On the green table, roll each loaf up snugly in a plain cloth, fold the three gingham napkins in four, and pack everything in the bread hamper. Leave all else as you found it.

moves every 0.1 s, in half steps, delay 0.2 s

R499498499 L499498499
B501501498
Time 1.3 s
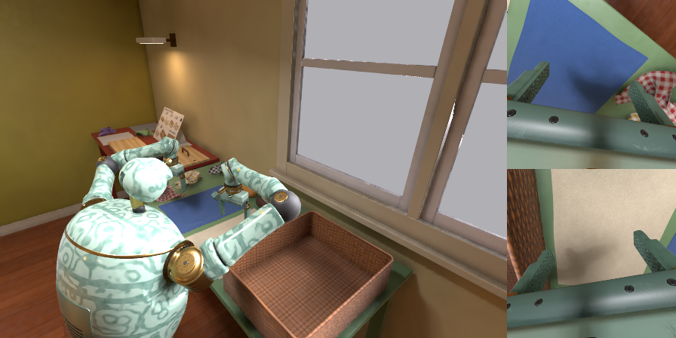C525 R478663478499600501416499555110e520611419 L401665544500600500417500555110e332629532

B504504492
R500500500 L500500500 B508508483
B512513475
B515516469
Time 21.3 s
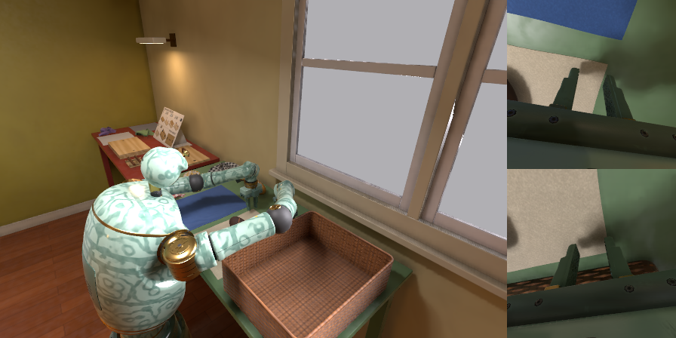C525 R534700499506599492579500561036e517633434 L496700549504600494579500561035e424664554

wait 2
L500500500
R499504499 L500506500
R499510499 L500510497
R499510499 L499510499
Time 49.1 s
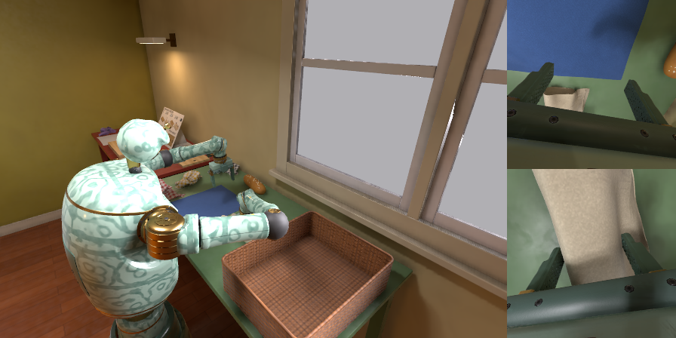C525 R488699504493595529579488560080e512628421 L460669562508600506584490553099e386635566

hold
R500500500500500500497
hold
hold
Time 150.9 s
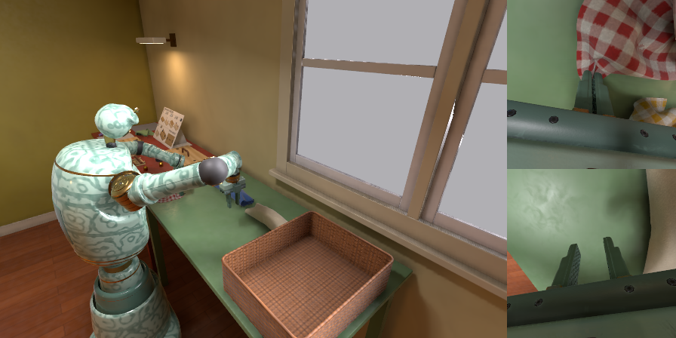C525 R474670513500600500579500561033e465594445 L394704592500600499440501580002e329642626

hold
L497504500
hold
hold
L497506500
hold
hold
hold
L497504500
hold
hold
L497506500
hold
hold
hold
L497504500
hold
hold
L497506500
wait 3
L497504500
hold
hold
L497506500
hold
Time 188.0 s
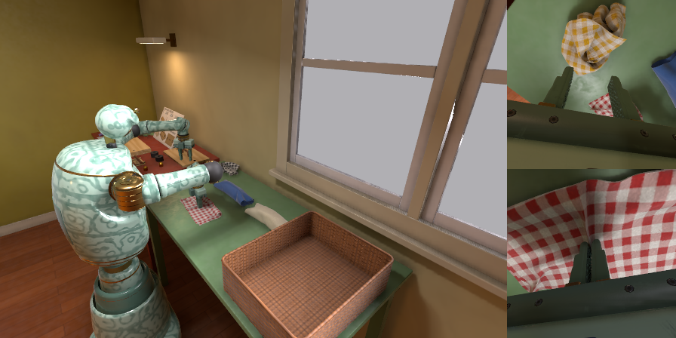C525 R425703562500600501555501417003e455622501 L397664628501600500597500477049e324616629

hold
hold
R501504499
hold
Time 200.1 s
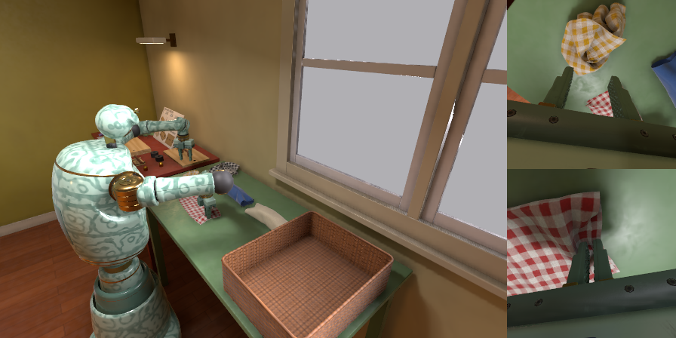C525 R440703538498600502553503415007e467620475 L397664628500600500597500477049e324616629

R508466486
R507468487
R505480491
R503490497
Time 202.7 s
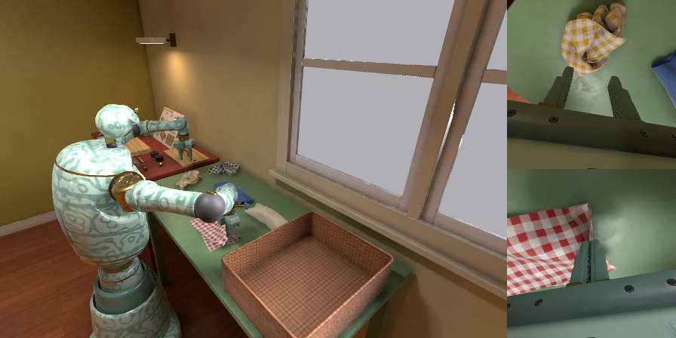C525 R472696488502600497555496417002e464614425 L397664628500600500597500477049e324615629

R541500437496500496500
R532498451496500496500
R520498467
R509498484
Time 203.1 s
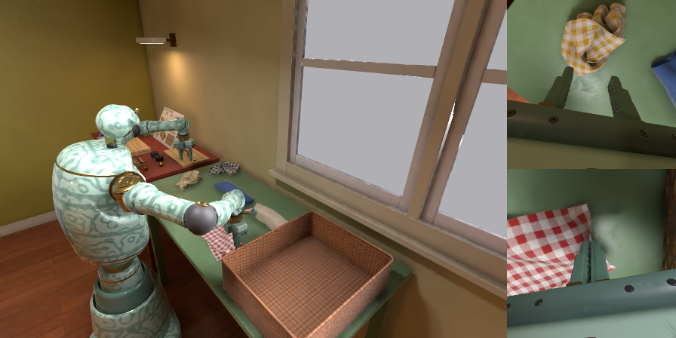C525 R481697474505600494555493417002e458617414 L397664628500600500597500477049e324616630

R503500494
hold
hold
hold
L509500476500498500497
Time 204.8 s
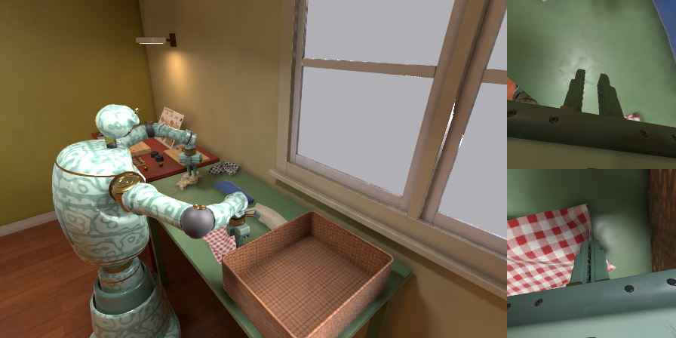C525 R483696471505600494554492416002e457618411 L415670583500600501599500484019e352613622

R499500499500502500500 L533520414500496500497
R499500499501502501500 L533520414
R497500500501502501500 L532520412
R497500500501504501500 L530520411
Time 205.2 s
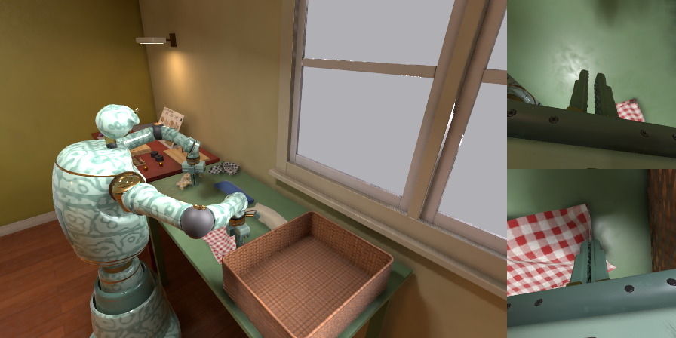C525 R483697471504600494553492416002e457618411 L422674563499600501599501487010e367614613

R496502499501504501500 L530522414
R496502499501504501500 L532522412
R496502499503502500500 L530524414499500499497
R493502499503502500500 L529526415
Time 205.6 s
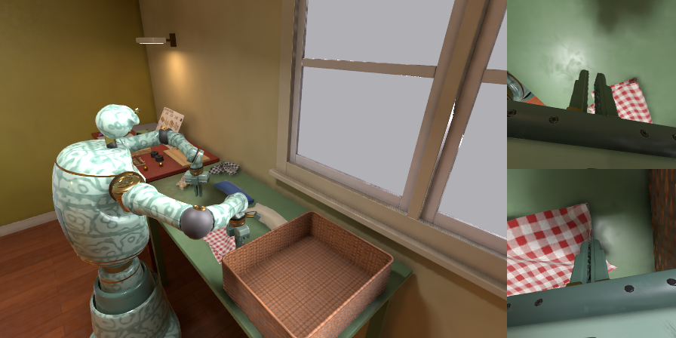C525 R482697471503600495551494414002e456618410 L429679544499600501599501487010e381616600

R491504498503504503500 L529530415499500499490
R491504498503504503500 L529536418
R490506499501504501500 L526546424
R487508499503504503500 L523558434
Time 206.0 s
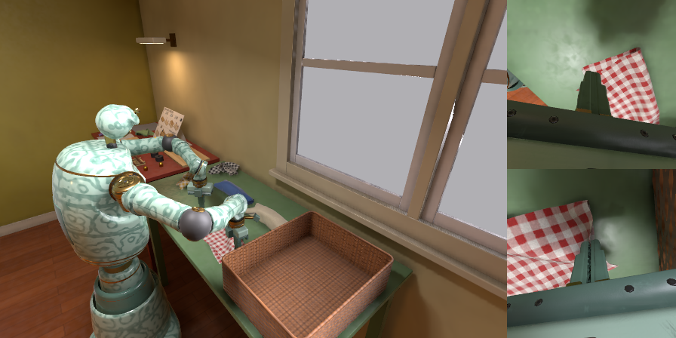C525 R481698471502600497549497413002e455619409 L436685525499600500599501487000e390620584

R486510498503504503500 L518568448
R489508498504504501500 L511562467
R491506498503504503500 L506544484
R494502500501502501500 L503522497
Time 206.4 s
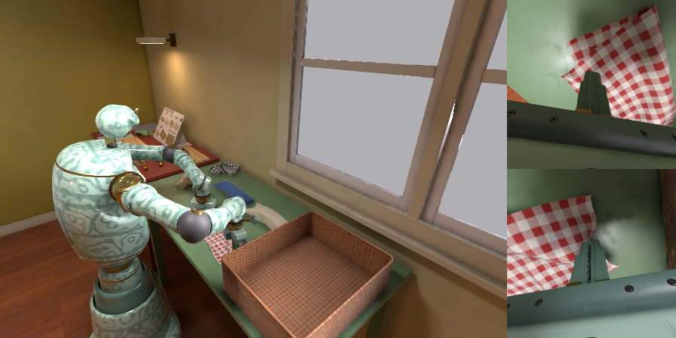C525 R479700471500600499547499412002e455619408 L440698512499600500599501487000e395629569

R497500500 L501508501501500499500
L499500501
hold
hold
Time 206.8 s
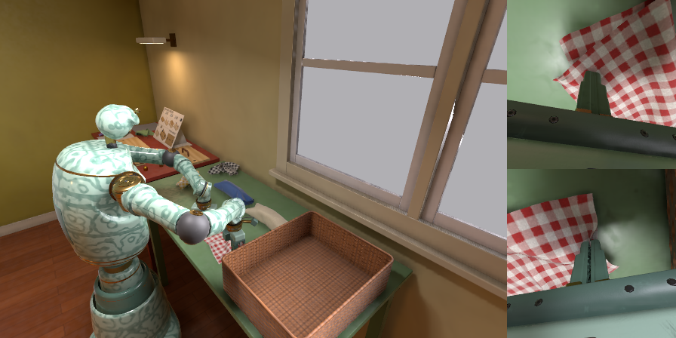C525 R478701470500600500546500411002e454620407 L441702511500600500599500487000e395633565

L500502500
L500508500
L499510501
L499506501
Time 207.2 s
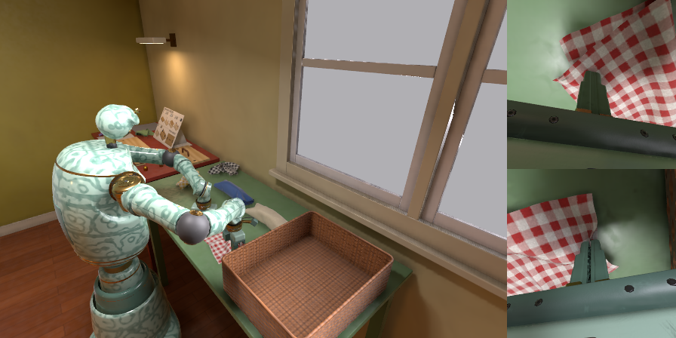C525 R478701470500600500546500411002e454620407 L441703511500600500599500487000e395633565

L500502503
L502500510
L502500518
L502500521
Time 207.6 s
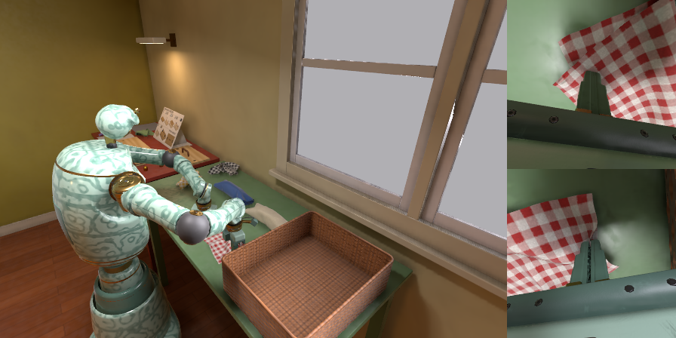C525 R478701470500600500546500411002e454620407 L441704511500600500599500487000e395634565

L504502520
L504502520
L502502521
L504502522
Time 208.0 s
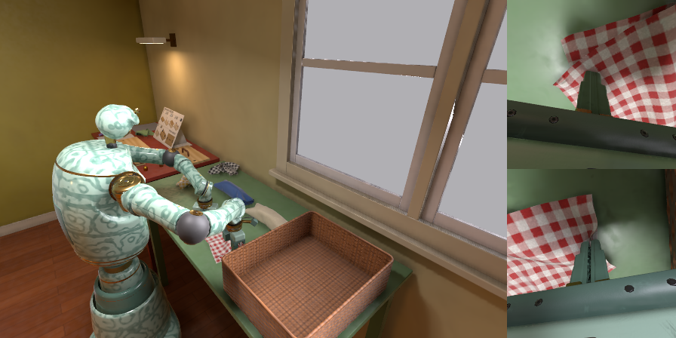C525 R478701470500600500546500411002e454620407 L442704515500600500599500487000e394634568

L505500521
L504502522
L502502518
L500502511
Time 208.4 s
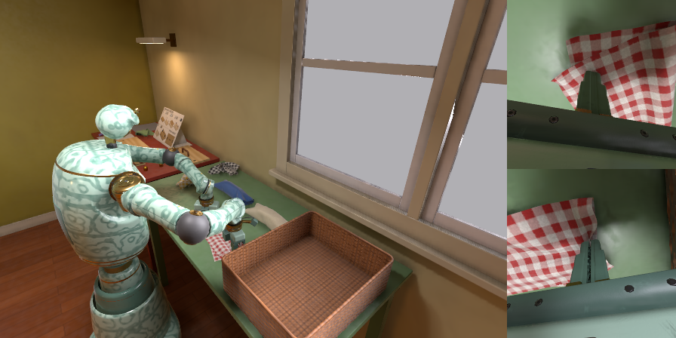C525 R478701470499600500546500411002e454620407 L443704520500600500599500487000e394634571

hold
hold
hold
L499488499500508500510
L499478499500518500500
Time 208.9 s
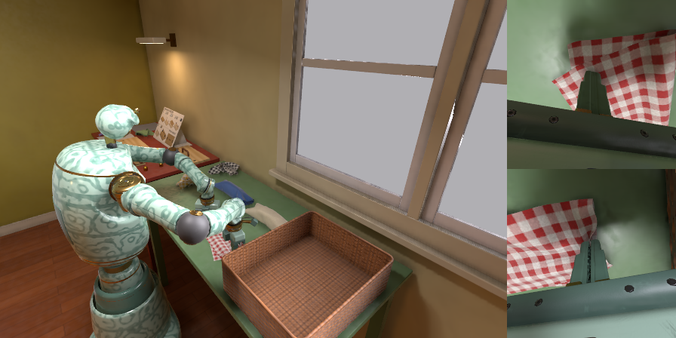C525 R478701470499600500545501411002e454620407 L443704521500600500599500487000e393634572

L496482496500526500500
L493490493500530500503
L493494490500532500500
L491496492500534500504
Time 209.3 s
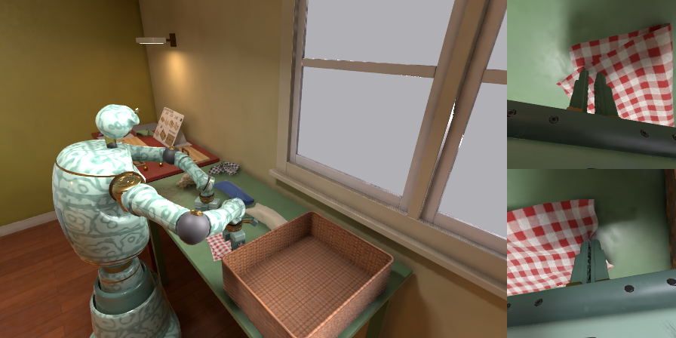C525 R478701470499600500546500411002e454620407 L443701521500600500597500475010e393633573

L490498491500534500500
L490498491500534500504
L488498489500534500500
L487498491500532500503
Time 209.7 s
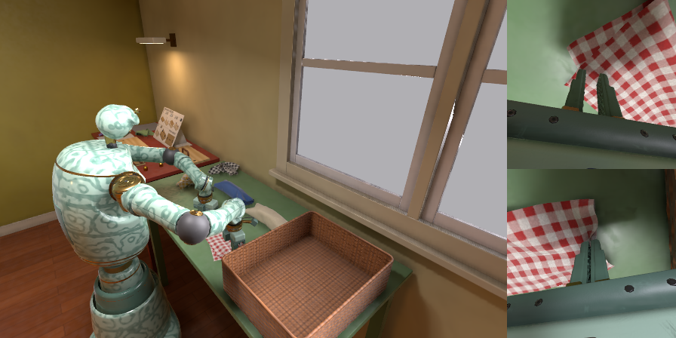C525 R478701470500600500546500411002e454620407 L441700519500600500588500452017e393634573

L487500491500532500500
L488504489500534500503
L488508489501534501500
L488510489501532501500
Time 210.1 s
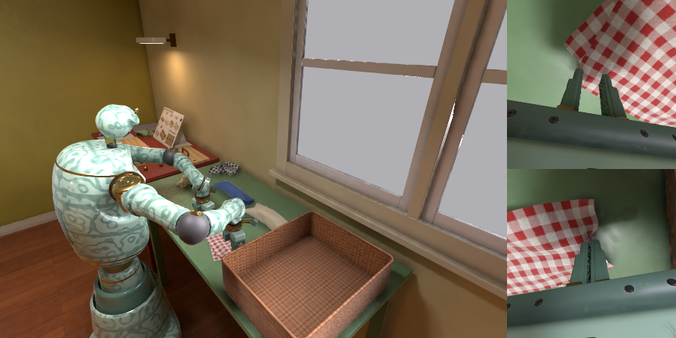C525 R478701470500600500546500411002e454620407 L439700517500600500573500432024e393635573

L488510492500526500500
L491508495500518500500
hold
hold
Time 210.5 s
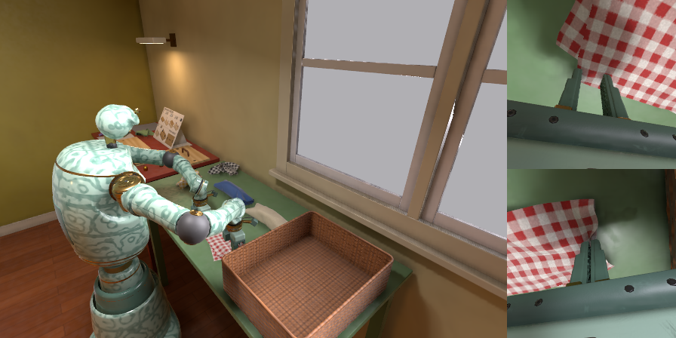C525 R478701470499600500546500411002e454620407 L436702515500600500555500416027e393638573

hold
L500504497
L497512492
L495514490
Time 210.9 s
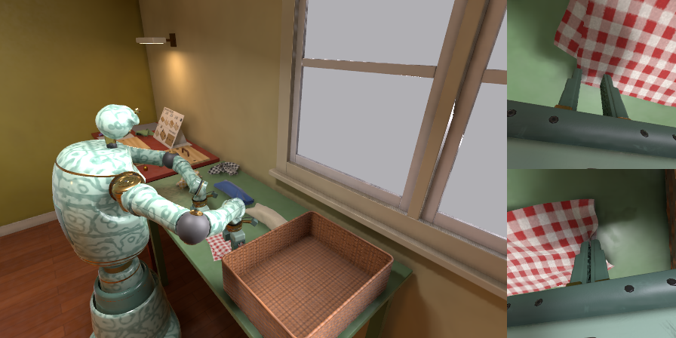C525 R478701470500600500546500411002e454620407 L436703515500600501552500415027e392639572

L497508494
hold
hold
L497506497
hold
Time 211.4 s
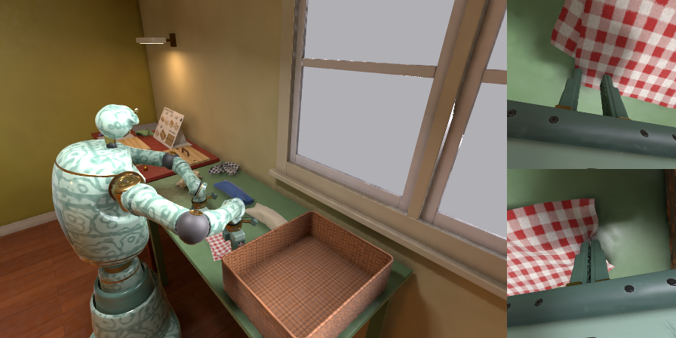C525 R478701470500600500546500411002e454620407 L436704514501600500552500415027e392640571

hold
L497506497499500501495
L500506494
L501504496500500503496
L501504496
L501506496500500500495
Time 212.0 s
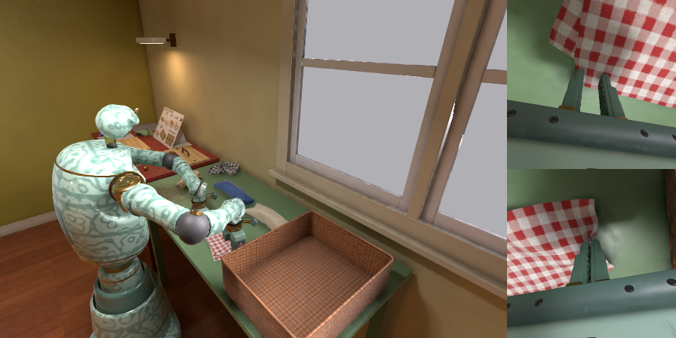C525 R478701470500600500546500411002e454620407 L436704513501600500552499415022e392640571

L500506494
L500504494501500501497
L503504494
L501506496500500500497
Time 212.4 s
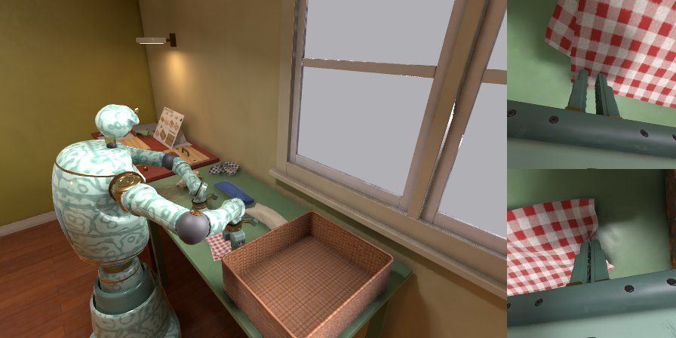C525 R478701470500600500546500411002e454620407 L436704512501600500552499415013e393640570

L501506496
L501504496
L501504493
hold
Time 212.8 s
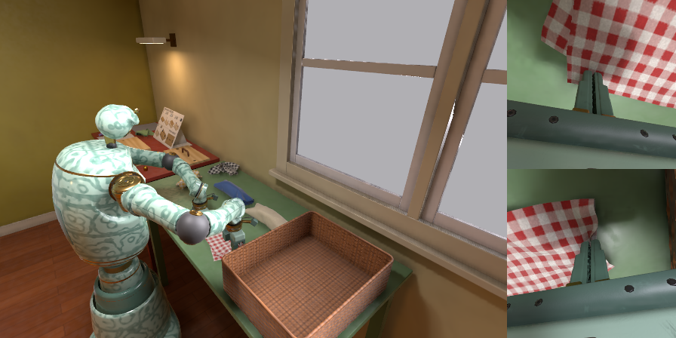C525 R478701470500600500546500411002e454620407 L437704511501600500552500415002e393640569

L500506497
hold
hold
hold
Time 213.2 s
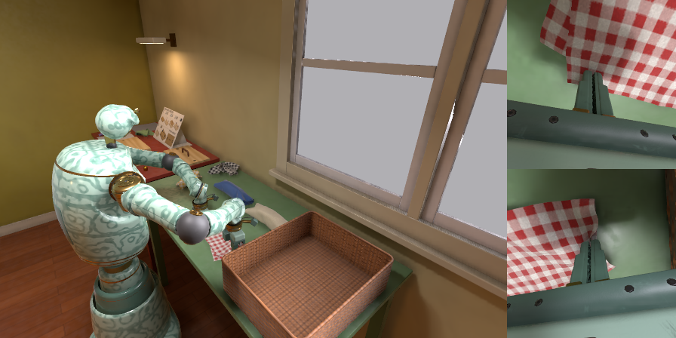C525 R478700470500600500546500411002e454620407 L437704511501600500552500415002e393640568

R499498501 L500494500499502501500
R497494503500502500500 L500484500499504501500
R493490505500506500500 L503474506500510503500
R488490508499508499500 L506472514501514501495
R485494511499510499500 L510480525500518500500
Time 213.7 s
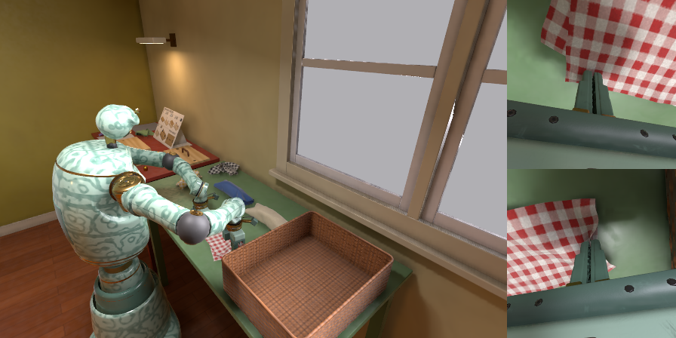C525 R478700471499600500544500410002e454620407 L437702511500600500550500413002e393639568

R484498512500512500500 L511492535500520500500
R482502511500512500500 L512506538500518500500
R483506509500510500500 L510514534500518500500
R489508506500506500500 L505516524500514500500
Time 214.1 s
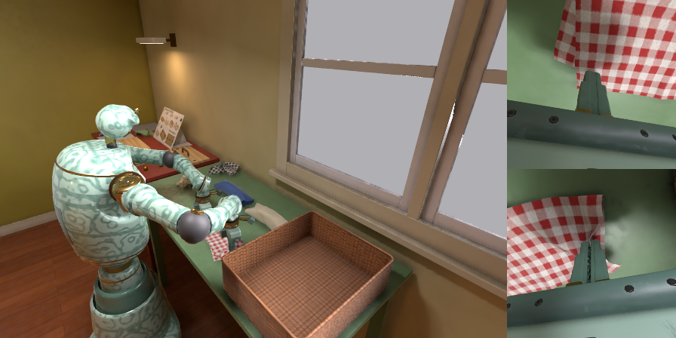C525 R474699473500600500537500407002e454620408 L440699517499600500538500407000e393637571

R493508505500504500500 L502516513500508500500
L500510506500504500500
hold
hold
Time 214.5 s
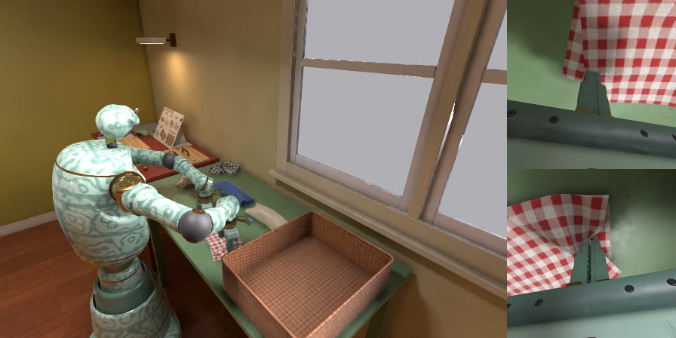C525 R472701474500600499533499406002e455620409 L441702521499600500529500404000e392640574

L499498499
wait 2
L495492490500496500510
L491488478500492500524
L486488465501488499500
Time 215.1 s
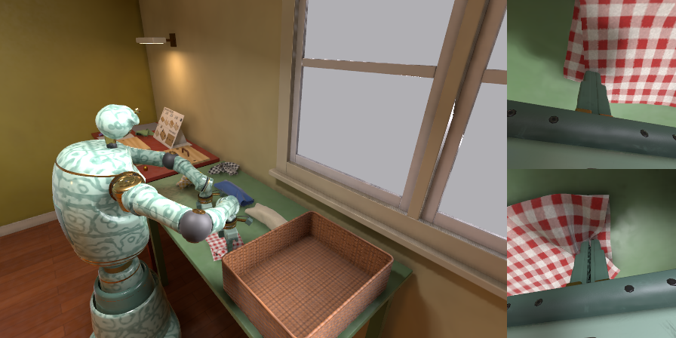C525 R472701474500600499533500406002e455620409 L441702521499600500530500404000e392640574

L480492457501486499513
L478500456499486499500
L480508457499488499505
L484512467500490500500
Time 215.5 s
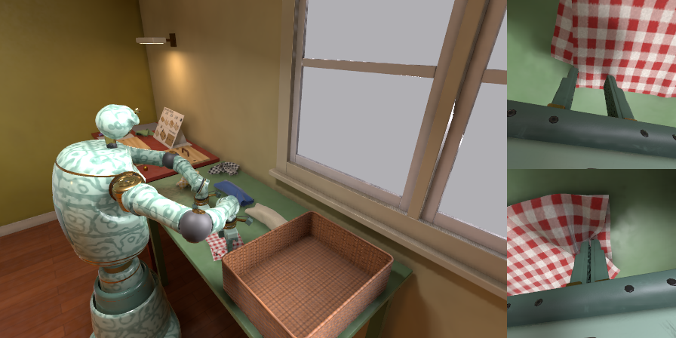C525 R472701474500600499533500406002e455620409 L438700513500600500538500408037e393638571

L491512478500494500500
L495508490
L497502497
hold
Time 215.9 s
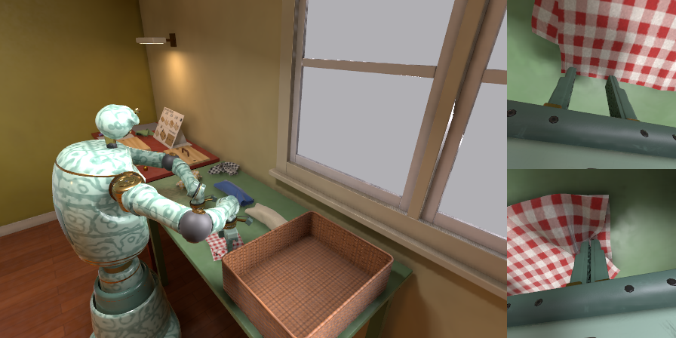C525 R472701474500600499533500406002e455620409 L435703507500600500544500410042e394639567

hold
L500500500
L503506503
L504512504
L503512503
L501510501
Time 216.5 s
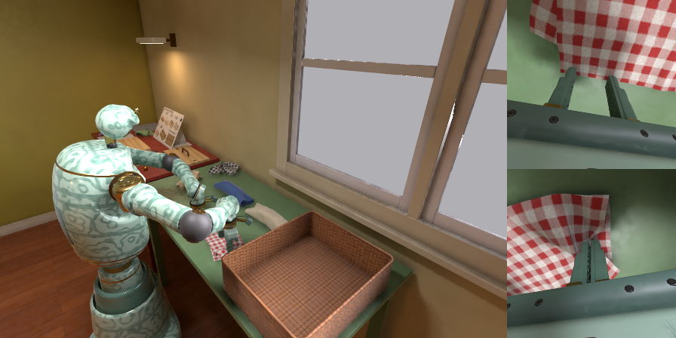C525 R472701474500600499533500406002e455620409 L435703507500600500544500410042e393640566

L501508501
L501506501
hold
R500500500
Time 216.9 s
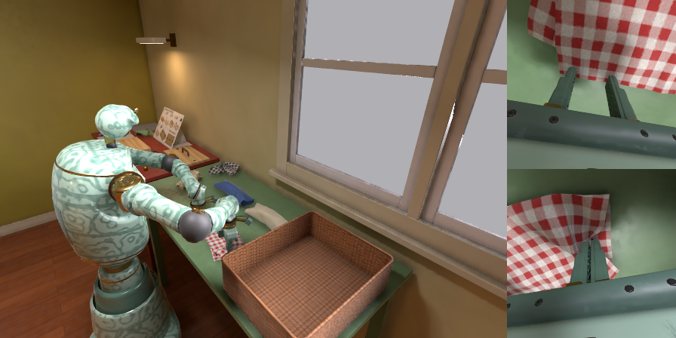C525 R472701474500600499533499406002e455620409 L436704507500600499544499410042e393641566

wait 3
L500504503500498500500
hold
L501504501500500500500
hold
L499506501
hold
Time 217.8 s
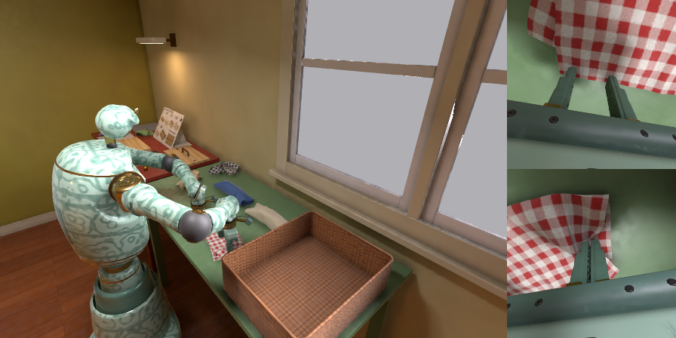C525 R472701474500600499533500406002e455620409 L436704507500600499544499410042e393641566

hold
L499506501500500500490
L499504501500500500490
L499504501500500500490
L500506500500500500503
L500506500500500500494
L499504501500500500490
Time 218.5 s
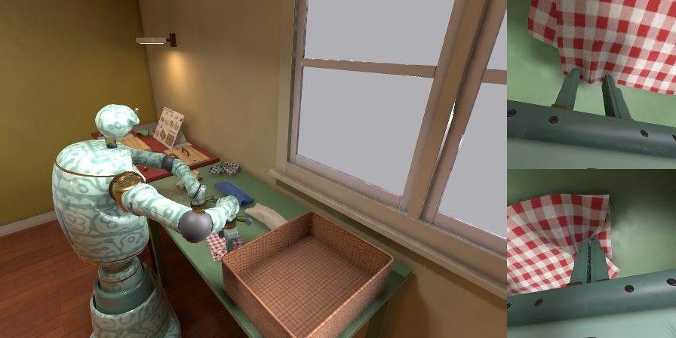C525 R472701474500600499533499406002e455620409 L436704507501600499544499410032e393641567

hold
hold
L499506501500500500494
hold
